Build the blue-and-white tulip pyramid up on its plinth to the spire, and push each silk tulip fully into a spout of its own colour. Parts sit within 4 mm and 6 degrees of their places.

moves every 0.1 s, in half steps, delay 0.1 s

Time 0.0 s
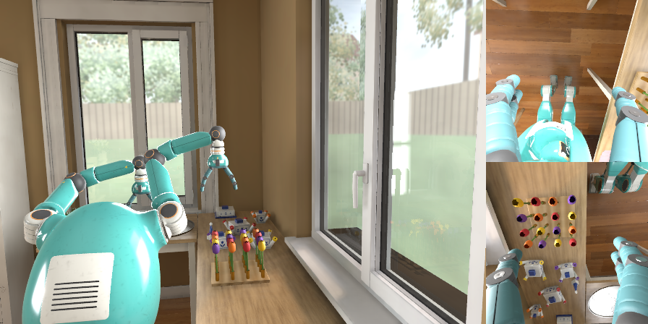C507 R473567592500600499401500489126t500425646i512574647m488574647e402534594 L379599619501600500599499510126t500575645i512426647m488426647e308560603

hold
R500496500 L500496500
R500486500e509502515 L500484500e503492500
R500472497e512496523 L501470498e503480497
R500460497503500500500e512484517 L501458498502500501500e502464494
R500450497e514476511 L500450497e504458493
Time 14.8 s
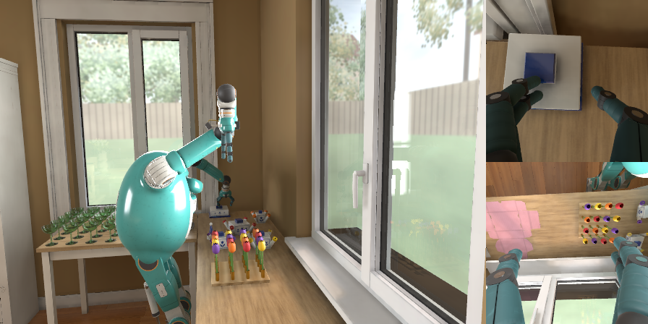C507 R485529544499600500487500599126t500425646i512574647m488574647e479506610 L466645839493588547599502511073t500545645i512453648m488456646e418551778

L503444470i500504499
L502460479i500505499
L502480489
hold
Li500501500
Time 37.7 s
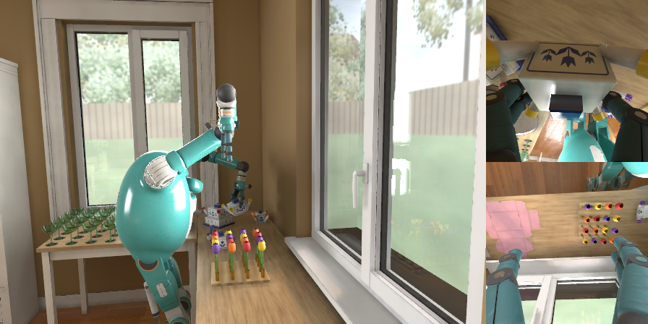C507 R485529544499600500487500599126t500425646i512574647m488574647e478506610 L488618736480598493539501408088t500552646i512447647m488447647e436543770

L439470598507560512500e447474519
L439472598507558512500e449476515
L439480595506558515500e452482513
L443482595506556518500e451482511
L445488591503556520500e459486508
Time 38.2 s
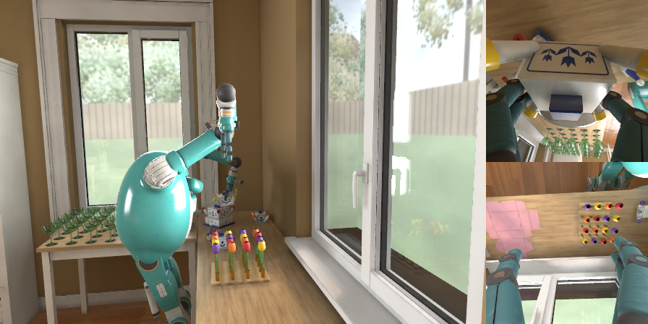C507 R485529544500600500487500599126t500425646i512574647m488574647e478506610 L471612763470595513483508402088t500552646i512447647m488447647e421536776

L448496584501556522500e466486505
L455504573501552522500e475492504
L464510559503544520500
L476516538502532516500
L488516521500520510500
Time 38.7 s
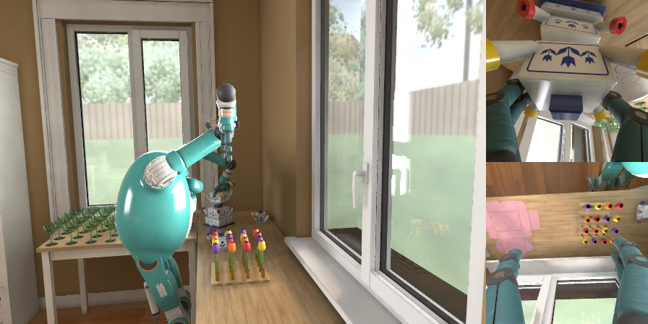C507 R485529544499600500487500599126t500425646i512574647m488574647e479506610 L459613784463588530440502420088t500552646i512447647m488447647e412534777

L494510509499510506500
hold
hold
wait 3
L502496496
hold
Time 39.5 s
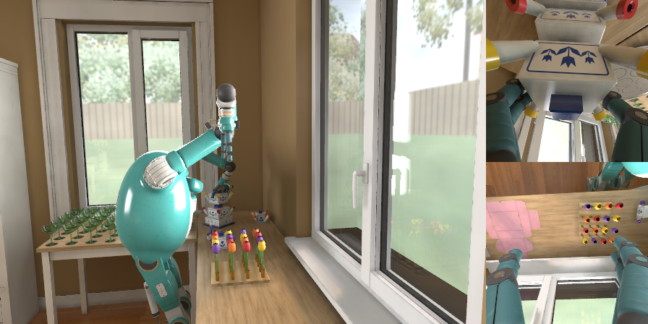C507 R485529544499600500487500599126t500425646i512574647m488574647e479506610 L457615786462587533434500425088t500552646i512447647m488447647e412535778

hold
hold
L499506498502502499500
L497516500
L497516500
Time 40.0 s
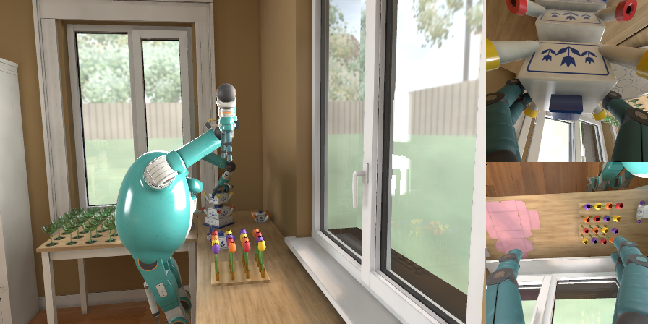C507 R485529544499600500487500599126t500425646i512574647m488574647e479506610 L458616786463587533434500425088t500552646i512447647m488447647e412535778

L500514500502500499500
L502514499
L500516497
L500520500
L500520500
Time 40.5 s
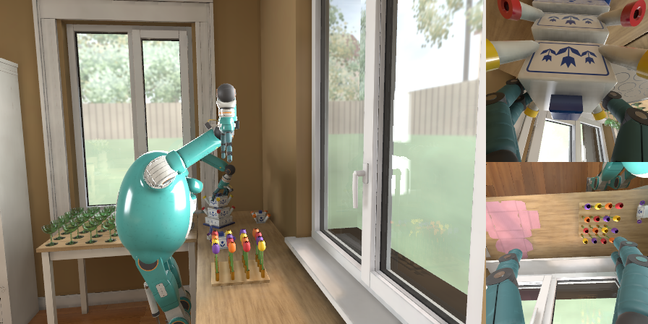C507 R485529544499600500487500599126t500425646i512574647m488574647e479506610 L457621785463587534434501425088t500552646i512447647m488447647e413537778

L500512500
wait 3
L499502498t500485500i500512500m500512500
L499500498t500501500i500501500m500501500
Lt500502500i500499500m500499500
L500496500t500503500i500498500m500498500
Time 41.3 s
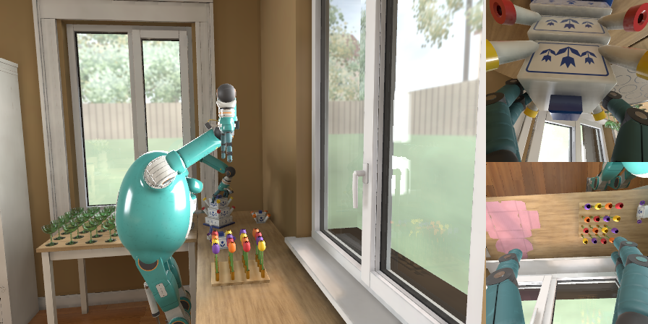C507 R485529544499600500487500599126t500425646i512574647m488574647e479506610 L457624786463587534434501425089t500553646i512446647m488446647e414538778

L505486496t500503500i500497500m500497500
L508472491t500500501i500500501m500500501
L514456482500498500500t500505500i500496500m500496500
L519444466500494497500i500498500m500497500
L523450430498482491500i500498500
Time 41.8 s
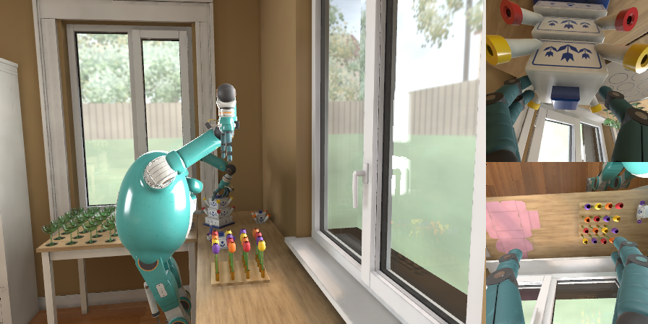C507 R485529544499600500487500599126t500425646i512574647m488574647e479506610 L459618784463587534434501425096t500556646i512443647m488444647e414536777

L522464396498470487500
L520480376498466487500i500499500
L518490370498466487500
L518500370498466487500e551506485
L519508368496466488500e560510480
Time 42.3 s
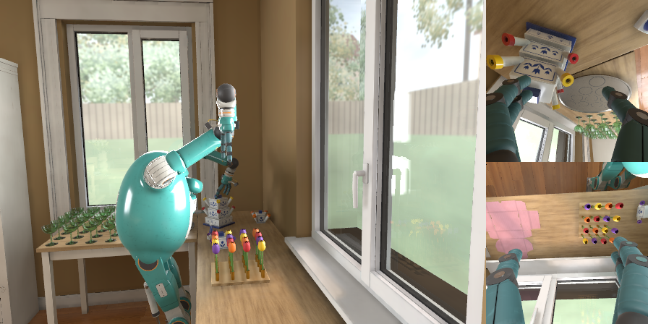C507 R485529544499600500487500599126t500425646i512574647m488574647e479506610 L465610755466591523455506411102t500560646i512441647m488441647e421536776

L516516368494466489500e565518477
L515526369496466491500
L516528371496466491500
L514534372496466491500
L511542374494466492500
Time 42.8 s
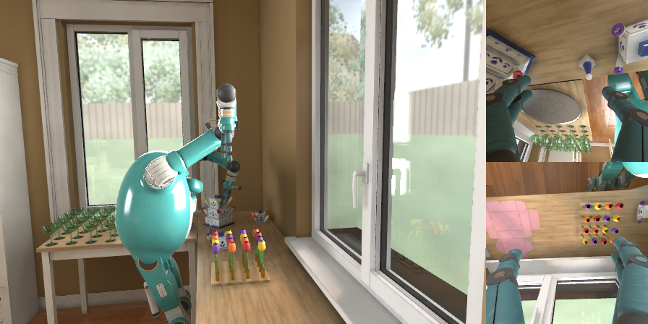C507 R485529544499600500487500599126t500425646i512574647m488574647e479506610 L469614719469595510486506401102t500560646i512441647m488441647e440542768

L512546379495466494500e566540448
L511552387495468494500
L509554401494470495500
L500552430495474496500
L499540458498482497500
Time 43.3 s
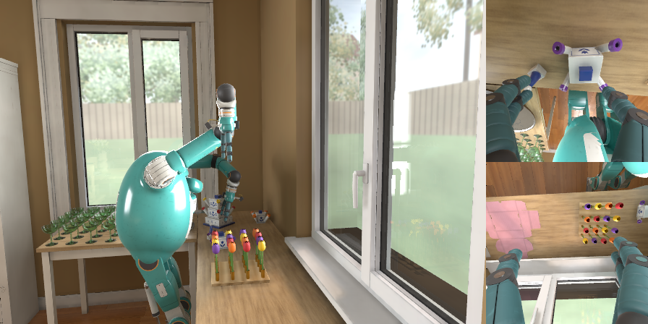C507 R485529544499600500487500599126t500425646i512574647m488574647e478506610 L472628686473596497517502401102t500560646i512441647m488441647e457554754

L498522481
L499508496497498500500
hold
hold
hold
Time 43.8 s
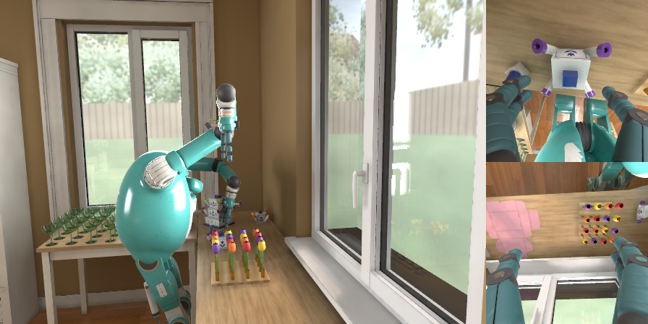C507 R485529544500600500487500599126t500425646i512574647m488574647e478506610 L472633681474596493525500403102t500560646i512441647m488441647e459559752

hold
hold
L500500503
hold
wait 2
L496528491
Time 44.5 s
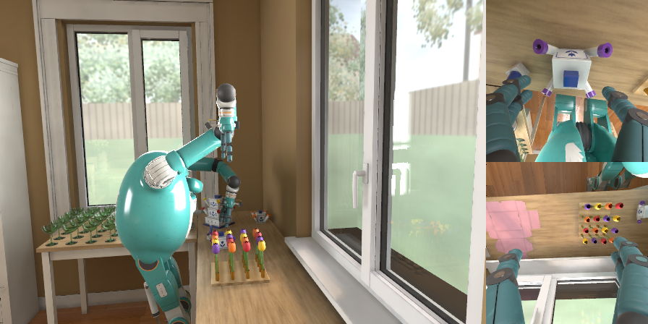C507 R485529544499600500487500599126t500425646i512574647m488574647e478506610 L472633681475596493525500403102t500560646i512441647m488441647e459559752

L489556486
L485572486
L484570489t500495500i500503500m500504500
L485562494i500504500
L488546497t500495500m500504500
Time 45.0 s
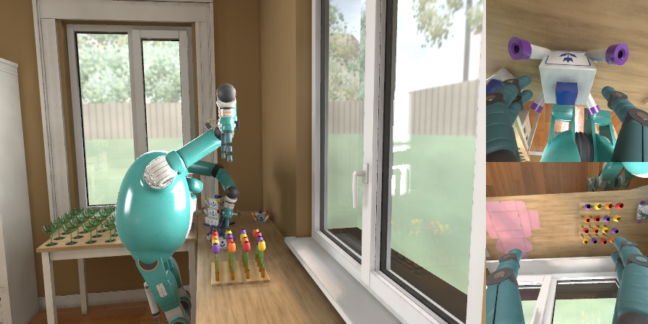C507 R485529544499600500487500599126t500425646i512574647m488574647e478506610 L468649678474596493525500403099t500558646i512442647m488442647e459568749

L493526498t500501500i500499500m500501500
Lt500494501i500505501m500505501
L500500500502500499500t500499500i500502500m500502500
Lt500495500i500505500m500505500
Lt500485500i500512500m500513500
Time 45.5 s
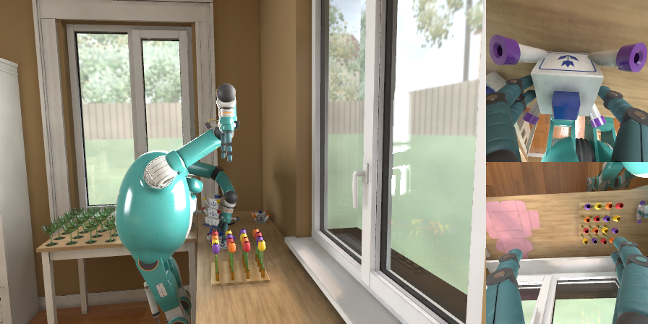C507 R485529544500600500487500599126t500425646i512574647m488574647e478506610 L467654678475597494525500403089t500553646i512447647m488447647e459572748

Lt500499500i500501500m500501500
Li500501500m500501500
Lt500508499i500503499m500499499
Li500503499m500499499
Li500504500
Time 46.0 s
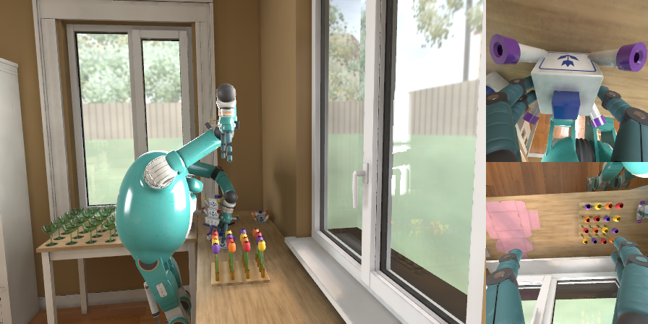C507 R485529544499600500487500599126t500425646i512574647m488574647e478506610 L467654678475597494525500403083t500553646i512452647m488452647e459572748

Lt500493500i500503500m500503500
Lt500481500i500511500m500512500
Lt500471497i500519498m500520499
Lt500473496i500521498m500521498
Lt500473495i500522497m500521497
L500496500t500472495i500524497m500523497
L500474500
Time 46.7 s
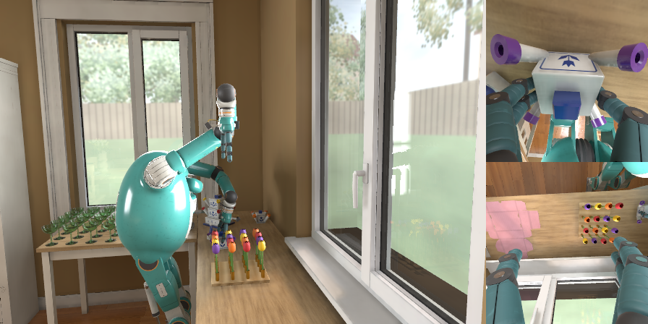C507 R485529544499600500487500599126t500425646i512574647m488574647e478506610 L467654678475597494525500403072t500545646i512456647m488456646e459572748

L502450503500498500500
L510438520502484496500e494452525
L515436541505468496500
L525426566506456495500
L526418585508448494500
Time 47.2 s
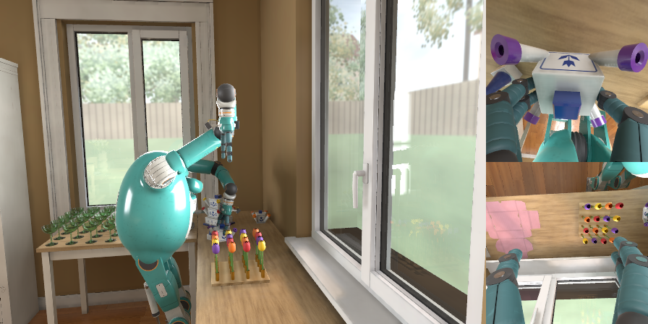C507 R485529544499600500487500599126t500425646i512574647m488574647e478506610 L469642682477597493537501407072t500545646i512456647m488456646e457563753

L523416595508446494500
L520418600505446494500
L515420604505446494500
L509424606504446495500
L505428606504446495500
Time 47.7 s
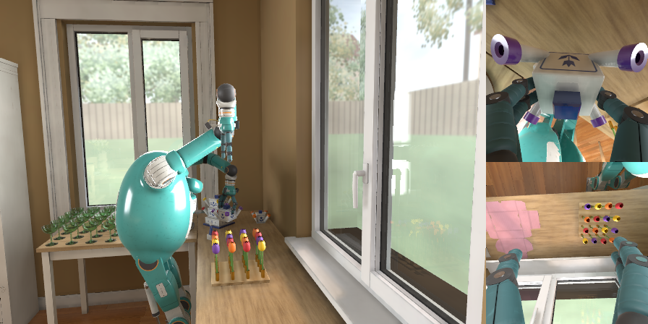C507 R485529544499600500487500599126t500425646i512574647m488574647e478506610 L476620708488599490578503437072t500545646i512456647m488456646e436545770

L500432610502444496500
L492436613499442496500
L486442615499442496500
L480448614499442496500
L475454614496440495500
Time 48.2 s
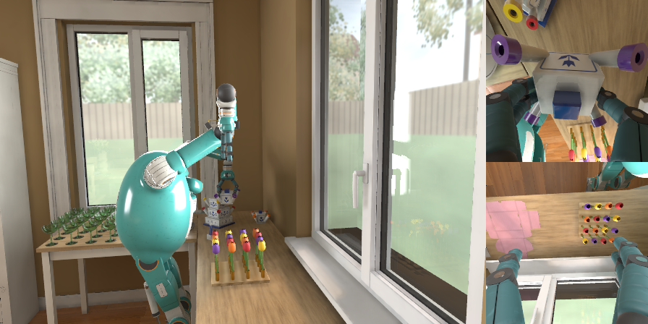C507 R485529544499600500487500599126t500425646i512574647m488574647e478506610 L475602739499599487599499486072t500545646i512456647m488456646e409530777

L468462611495440496500
L463472610493440498500
L457482607493440498500
L454492599492442496500e441482484
L453504585490446497500
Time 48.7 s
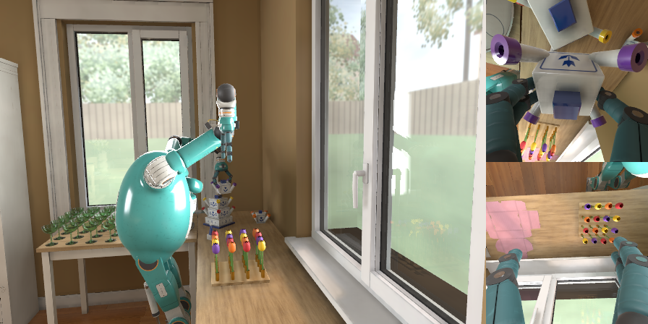C507 R485529544499600500487500599126t500425646i512574647m488574647e478506610 L466593770511598484590497543072t500545646i512456647m488456646e387521774

L457514569490452497500
L469522548493464500500
L482522526496476501500
L492514509
hold
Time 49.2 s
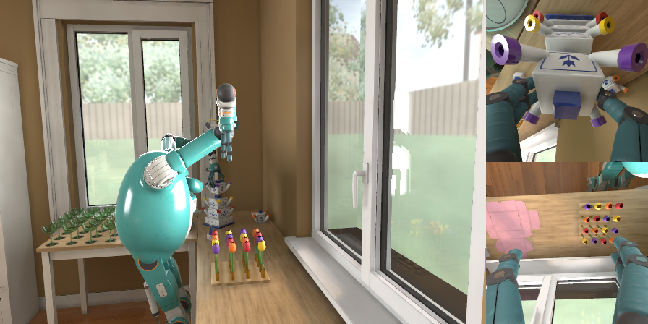C507 R485529544499600500487500599126t500425646i512574647m488574647e478506610 L457598786519597483567500575072t500545646i512456647m488456646e379519772

hold
L500496500500500500500
hold
L500502500
L501512502
L501516502498498501500
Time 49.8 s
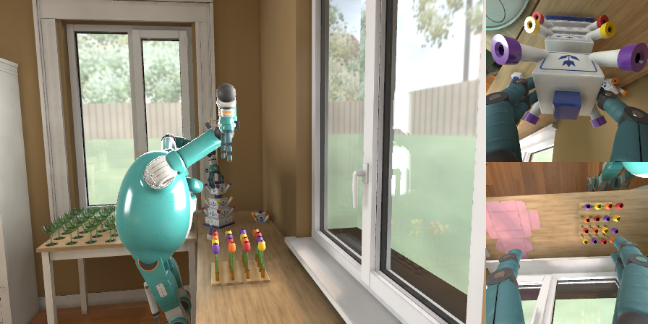C507 R485529544500600500487500599126t500425646i512574647m488574647e478506610 L456599787519597483566500575072t500545646i512456647m488456646e379519772

L500514500
L500514500
L500516500
L500520500
L500522500
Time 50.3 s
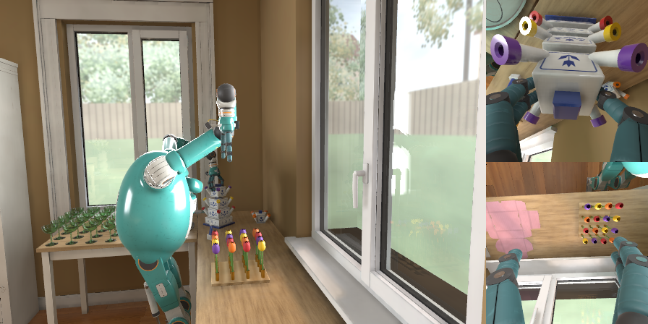C507 R485529544500600500487500599126t500425646i512574647m488574647e478506610 L457604787519597482565501576072t500545646i512456647m488456647e381520772

L499516498
hold
hold
L500502500500500500500
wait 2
Lt500486498i500512499m500511499
